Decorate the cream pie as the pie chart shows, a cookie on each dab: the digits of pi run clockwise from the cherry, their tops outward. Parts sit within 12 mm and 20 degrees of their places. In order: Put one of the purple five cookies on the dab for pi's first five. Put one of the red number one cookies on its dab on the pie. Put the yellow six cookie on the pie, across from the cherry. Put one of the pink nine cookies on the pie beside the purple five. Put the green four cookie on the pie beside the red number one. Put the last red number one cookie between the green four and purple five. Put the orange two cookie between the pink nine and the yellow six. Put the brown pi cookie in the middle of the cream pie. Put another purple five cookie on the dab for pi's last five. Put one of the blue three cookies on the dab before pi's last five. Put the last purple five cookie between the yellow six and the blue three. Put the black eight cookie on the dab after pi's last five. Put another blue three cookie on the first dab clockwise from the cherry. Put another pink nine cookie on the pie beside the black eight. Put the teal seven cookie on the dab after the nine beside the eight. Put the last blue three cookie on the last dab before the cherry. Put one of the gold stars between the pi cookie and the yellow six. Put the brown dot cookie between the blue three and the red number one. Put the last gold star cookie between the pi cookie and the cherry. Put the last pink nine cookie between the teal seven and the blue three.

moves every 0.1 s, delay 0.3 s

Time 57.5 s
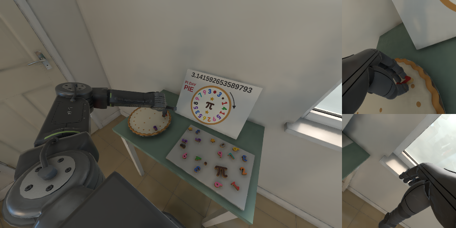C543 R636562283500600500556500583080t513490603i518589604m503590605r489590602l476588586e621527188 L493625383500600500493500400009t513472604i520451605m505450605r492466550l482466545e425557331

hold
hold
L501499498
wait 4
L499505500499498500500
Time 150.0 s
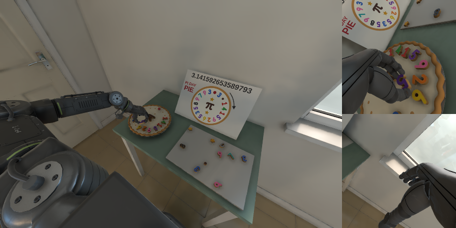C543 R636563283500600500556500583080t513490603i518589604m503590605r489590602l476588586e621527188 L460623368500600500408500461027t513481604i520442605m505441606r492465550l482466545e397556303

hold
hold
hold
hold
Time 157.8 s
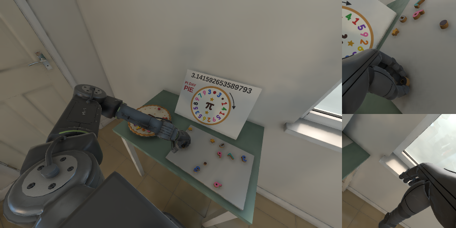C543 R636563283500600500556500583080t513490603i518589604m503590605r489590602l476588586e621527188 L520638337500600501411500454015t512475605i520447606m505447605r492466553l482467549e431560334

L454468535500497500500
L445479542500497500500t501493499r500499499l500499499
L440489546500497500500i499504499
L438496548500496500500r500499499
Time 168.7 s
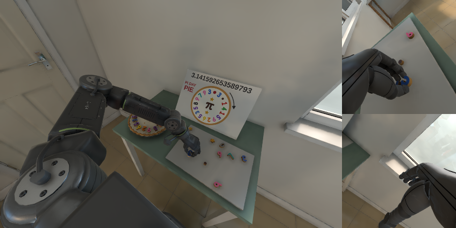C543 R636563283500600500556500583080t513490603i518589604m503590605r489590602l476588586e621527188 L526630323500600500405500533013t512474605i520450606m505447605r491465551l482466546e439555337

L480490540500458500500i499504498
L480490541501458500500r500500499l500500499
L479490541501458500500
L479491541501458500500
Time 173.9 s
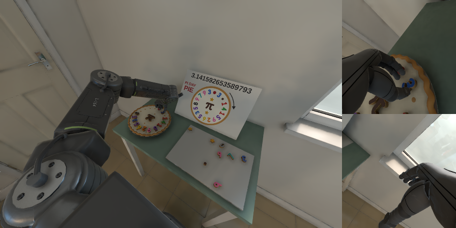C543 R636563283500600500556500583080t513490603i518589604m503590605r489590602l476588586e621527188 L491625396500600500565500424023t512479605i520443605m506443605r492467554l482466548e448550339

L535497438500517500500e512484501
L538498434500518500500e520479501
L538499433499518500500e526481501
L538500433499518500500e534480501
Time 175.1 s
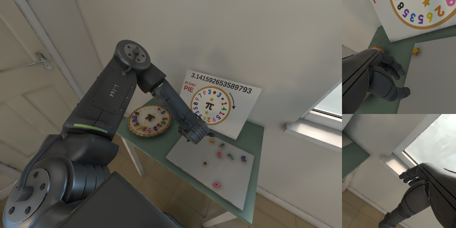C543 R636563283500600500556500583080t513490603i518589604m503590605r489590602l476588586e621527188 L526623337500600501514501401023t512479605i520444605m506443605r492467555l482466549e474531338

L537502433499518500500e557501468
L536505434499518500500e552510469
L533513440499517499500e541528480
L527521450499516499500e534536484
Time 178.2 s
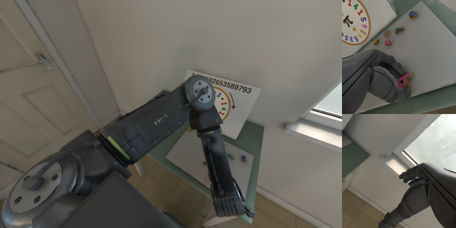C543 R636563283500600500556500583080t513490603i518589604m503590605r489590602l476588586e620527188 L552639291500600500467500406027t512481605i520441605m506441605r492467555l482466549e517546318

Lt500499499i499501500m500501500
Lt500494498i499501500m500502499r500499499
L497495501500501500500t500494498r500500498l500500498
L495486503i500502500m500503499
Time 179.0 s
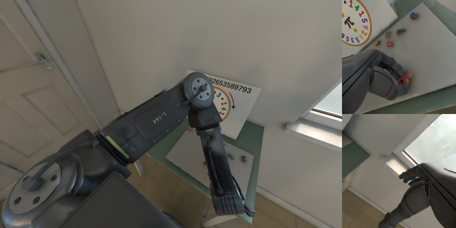C543 R635563283500600500556500583080t513490603i518589604m503590605r489590602l476588586e620527188 L550635293500600500465500406015t513474604i520445606m506446605r492467553l482467548e515543320

L448495555500511501500t501494499r500499499l500499499e428482536
L446498557500511501500r500499499e416486533
L445496557500511501500e399495528
L445492557500511500500t500495499i500503500r500500499e377508519
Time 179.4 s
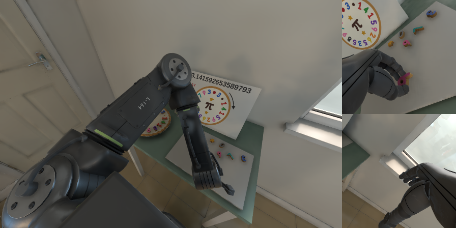C543 R635563283500600500556500583080t513490603i518589604m503590605r489590602l476588586e620527188 L539631305500600500457500410015t513474604i520446605m506446605r492466551l482467546e502536329

L445488557500511500500e364518503
L445485557500511500500e364522484
L445484557501512500500e375527466
L446486557501512500500e395529456
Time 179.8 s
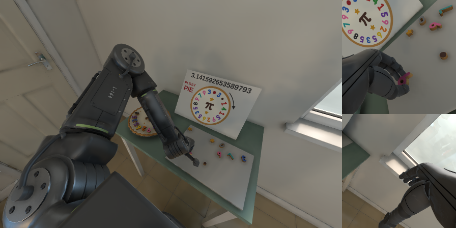C543 R636563283500600500556500583080t513490603i518589604m503590605r489590602l476588586e621527188 L518628328499600499443499418015t513474605i520446606m506446605r492465550l482466546e456535339

L446490557501512500500e416534452
L447494558501511500500e438533456
L446497558501511500500e457529463
L445499558501512500500e473520473
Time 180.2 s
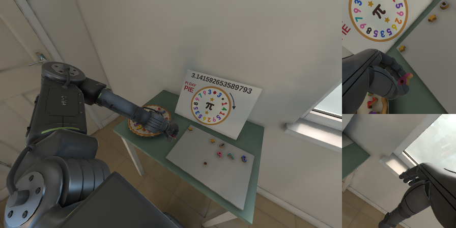C543 R636563283500600500556500583080t513490603i518589604m503590605r489590602l476588586e621527188 L503624345499600499434499425015t513474605i520446606m506446605r492465550l482466546e425542330

L445499558501512500500e485511484
L445499558501512500500e496503496
Re501500501 L446499558501512500500e504501504
L446499558501512500500e513498513
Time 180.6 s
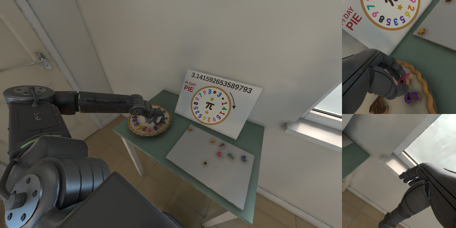C543 R636562283500600500556500583080t513490603i518589604m503590605r489590602l476588586e621527188 L482623368500600499423499436015t513474605i520446606m506446605r492465550l482466546e405553315

Re501500501 L449500555500512500500e519499520
L453500552501511500500
L462504543501509500500
L473508531502507500500
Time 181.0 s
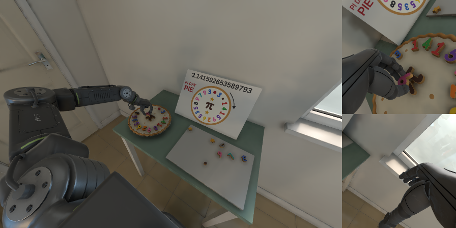C543 R636563283500600500556500583080t513490603i518589604m503590605r489590602l476588586e621527188 L463623388500600499415499447015t513474605i520446606m506446605r492465550l482466546e408553318

L484508518501505500500
hold
L498502502
hold
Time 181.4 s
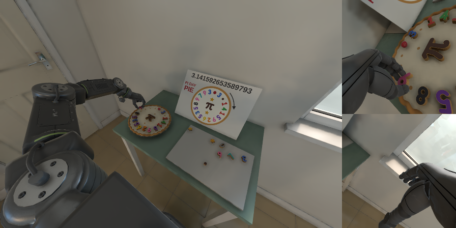C543 R636563283500600500556500583080t513490603i518589604m503590605r489590602l476588586e621527188 L452625400500600500411500455015t513474605i520446606m506446605r492465550l482466546e415554324

Lt502495499i499503499
hold
hold
hold
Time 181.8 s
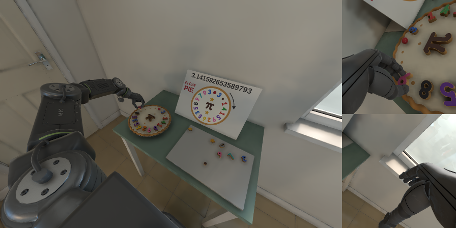C543 R636563283500600500556500583080t513490603i518589604m503590605r489590602l476588586e621528188 L451626402500600500410500456015t513474605i520446606m506446605r492465550l482466546e418556326

L500499498t500496499i500502499
L500499497
Lt499496499
hold
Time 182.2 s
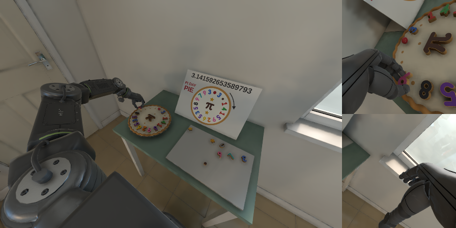C543 R636563283500600500556500583080t513490603i518589604m503590605r489590602l476588586e621527188 L451626402500600500410500456015t514474605i520446605m506446605r492465550l482466546e418555326

hold
L501504499500502500500
L501509499500503501500
L501512499
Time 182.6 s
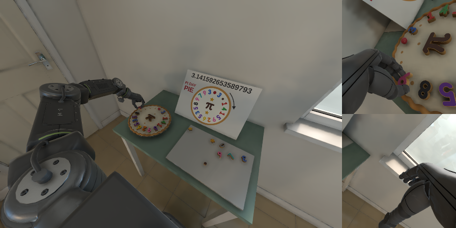C543 R636563283500600500556500583080t513490603i518589604m503590605r489590602l476588586e621527188 L451626402500600500410500456015t513474605i520446605m506446605r492465550l482466546e417555326

L500511500500502500500
L500508499
L500505499
L500502499
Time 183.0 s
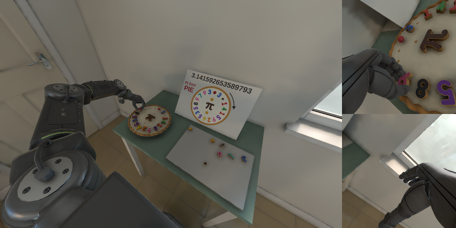C543 R636563283500600500556500583080t513490603i518589604m503590605r489590602l476588586e621527188 L451629402499600500409499458015t513474605i520446605m506446605r492465550l482466546e419557327

hold
hold
hold
Lt500498500i500501500m500501500
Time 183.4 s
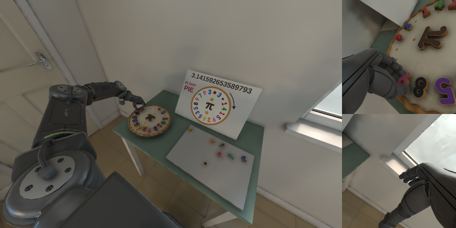C543 R636563283500600500556500583080t513490603i518589604m503590605r489590602l476588586e621527188 L451631402500600500409500459015t513474605i520446605m506446605r492465550l482466546e420558328

L500498499t500499500i500501500m500501500
Lt500501500i500499500m500499500
L500497499t500502500i500498500m500498500
L500497498t500502500i500497500m500497500
L500496498t500503500i500496500m500497500
L500494499t500505500i500496500m500496500r500500502l500500501
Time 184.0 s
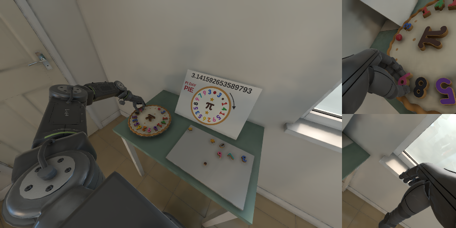C543 R636563283500600500556500583080t513490603i518589604m503590605r489590602l476588586e621527188 L451631402500600500409500459017t513475605i520446605m506446606r492465550l482466546e420558328

L500490499i500498500r500501504l500501502
L500485499l500501503
L502482497
L512483491r500500502l501501502
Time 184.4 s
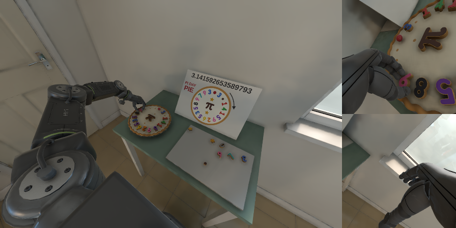C543 R636563283500600500556500583080t513490603i518589604m503590605r489590602l476588586e621527188 L451630402500600500409500459024t513478605i520442605m506442606r492465550l482466546e420557327

L525486483l500500501
L541491474t500500499l500500501
L553494466l500500501
L562496461
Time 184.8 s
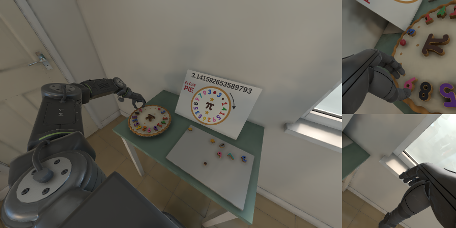C543 R636563283500600500556500583080t513490603i518589604m503590605r489590602l476588586e621527188 L452625401500600500409500459028t513481605i520441605m506440606r492466554l482467549e418555326

L565497459
L566498459
Re500500500 L566499458e513493511
L566499458e520491515
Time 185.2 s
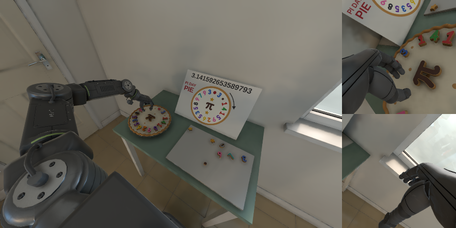C543 R636563283500600500556500583080t513490603i518589604m503590605r489590602l476588586e621527188 L469623391499600500409499459028t513481604i520441605m506440606r492466555l482467550e414553323

L566499458
L566499458
L566499458
L566499458
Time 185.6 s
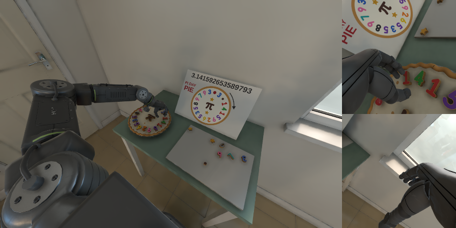C543 R636563283500600500556500583080t513490603i518589604m503590605r489590602l476588586e621527188 L495623376499600500409499459028t513481604i520441605m506440606r492466555l482467550e419551327

L565499459e548497522
L565499459e551499520
Re499498500 L565499459e556502519
L565499459e560506515
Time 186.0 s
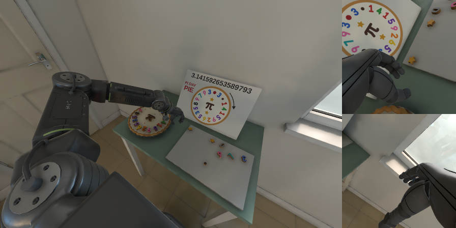C543 R636563283500600500556500583080t513490603i518589604m503590605r489590602l476588586e621527188 L515623363499600500409499460028t513481604i520441605m506440606r492466555l482467550e428549333

L565498459e564507511
L565499458e566508507
L565500458e568509502
Re501500502 L565501459e569510496
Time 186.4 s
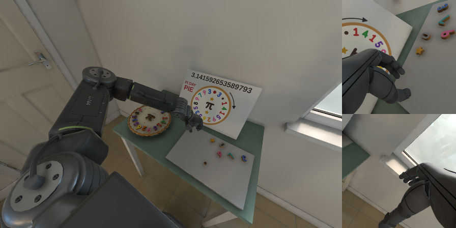C543 R636563283500600500556500583080t513490603i518589604m503590605r489590602l476588586e621527188 L540623348499600500409499459028t513481604i520441605m506440606r492466555l482467550e452550340

L563504460e568513491
L557512463e562516487
L548520469e555521484
L533525479e539521486
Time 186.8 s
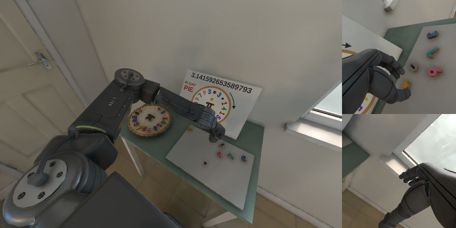C543 R636563283500600500556500583080t513490603i518589604m503590605r489590602l476588586e621527188 L560623335499600500409499459028t513481604i520441605m506440606r492466555l482467550e470552341

L518524488
L506517495
hold
hold
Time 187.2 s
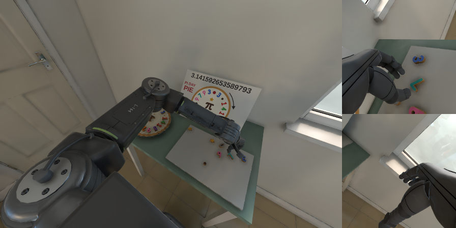C543 R636563283500600500556500583080t513490603i518589604m503590605r489590602l476588586e620527188 L578629324499600500409499459028t513481604i520441605m506440606r492466555l482467550e489558336

hold
hold
hold
hold
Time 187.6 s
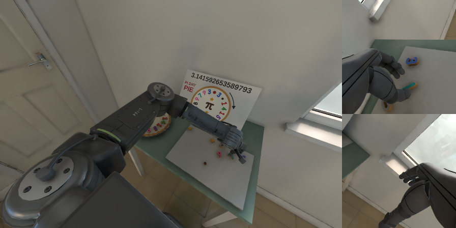C543 R636563283500600500556500583080t513490603i518589604m503590605r489590602l476588586e621527188 L580633323500600500409500459028t513481604i520441605m506440606r492466555l482467550e492561335

L498499501
L498499502
hold
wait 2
L497505499501500500500t500498500i500502500m499504499
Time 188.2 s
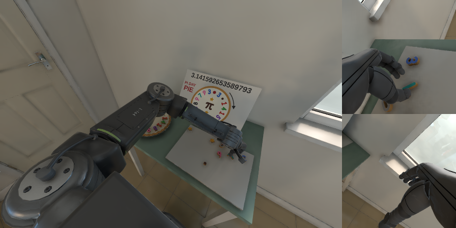C543 R636563283500600500556500583080t513490603i518589604m503590605r489590602l476588586e621527188 L580633323500600500409500459028t513481604i520441605m506440606r492466555l482467550e491561335

L496511499t500496500i500504500m499505499
L496514499501499500500i500504500
L498513500t500496500m500502500
L498510500t500499500
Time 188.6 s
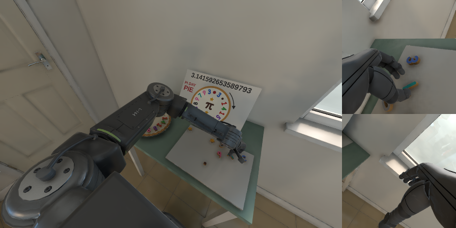C543 R636563283500600500556500583080t513490603i518589604m503590605r489590602l476588586e621527188 L580634323500600500409500459026t513480604i520442605m505442605r492466555l482467550e491561335

L499507499t500495499i499503499m500503499r500500499l500500499
Lt500501500i499500500m500499500r499500500l501500500
Lt500496500i500502500m500502500r500500499l500500499
Lt500501501i500499501m500499501r500500501l500500501
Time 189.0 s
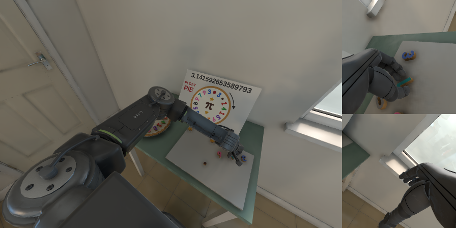C543 R636563283500600500556500583080t513490603i518589604m503590605r489590602l476588586e621527188 L579638324499600501409500459019t513477604i520445605m505445605r492466555l482467550e491564334

Lt500498500i500501500m500501500r501500500l500499500
Lt500501500i500499500m500499500r500500501l500500501
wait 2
Lt500498500i500502500m500502500
Lt500496500i500504500m500504500
Li500504500m500504500
Lt500497500i500505500m500504500
Lt500497500i500505500m500504500
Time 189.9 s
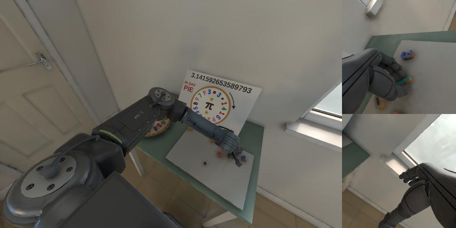C543 R636563283500600500556500583080t513490603i518589604m503590605r489590602l476588586e621527188 L580639323500600501409500459015t513474604i520447605m505446605r492466556l482467550e491565334

Lt500497500i500505500m500504500
Lt500497500i500505500m500505500
Lt500501500i500503500m500505500
Lt500497499i500502499m500501499r500500499l500500499
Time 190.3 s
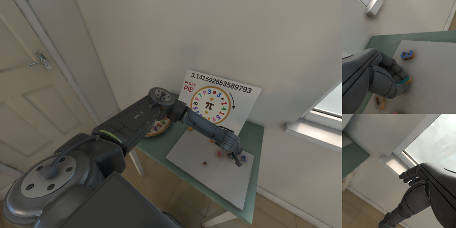C543 R636563283500600500556500583080t513490603i518589604m503590605r489590602l476588586e621527188 L580639323500600501409500459006t513470604i520452605m505451605r492466556l482467551e491565334

Lt500493498i499502499r500500498l501500498
L498498500r500500497
L496491502t500492498i499503499m500502499l501500498
L492482504t501494499m500504499r500500498l500500498
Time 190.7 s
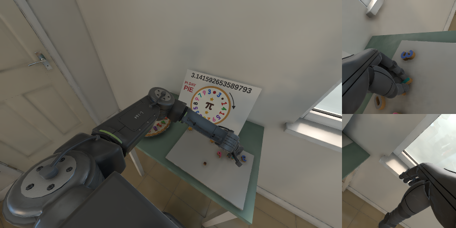C543 R636563283500600500556500583080t513490603i518589604m503590605r489590602l476588586e621527188 L580639323500600501409500459004t513471605i520455605m505454605r492466555l482467550e492565334

L480476513r500500498l500500498e480482510
L466476522500501500500r500500498e465478514
L452483533e452481515
L442491539r500499499l500499499e443486513
